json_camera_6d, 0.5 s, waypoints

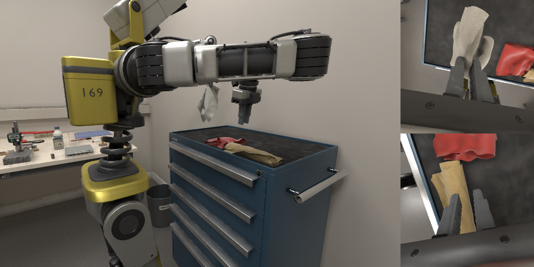R 168 -50 736, -4 92 38, 80 -20 56, 18. L 52 -264 1026, 0 98 20, 60 16 -79, 10. Base. Camera 614, 0 -98 -20
{"right": {"position": [0.168, -0.050, 0.736], "rotation": [-0.599, -0.328, 0.731, 0.800, -0.204, 0.564], "gripper": 0.018}, "left": {"position": [0.052, -0.264, 1.026], "rotation": [0.803, -0.114, 0.585, 0.596, 0.160, -0.787], "gripper": 0.010}, "base": [0.000, 0.000, 0.000]}

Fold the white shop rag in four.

{"right": {"position": [0.168, -0.050, 0.736], "rotation": [-0.599, -0.328, 0.731, 0.800, -0.204, 0.564], "gripper": 0.018}, "left": {"position": [0.052, -0.264, 1.026], "rotation": [0.803, -0.114, 0.585, 0.596, 0.160, -0.787], "gripper": 0.007}, "base": [0.000, 0.000, 0.000]}
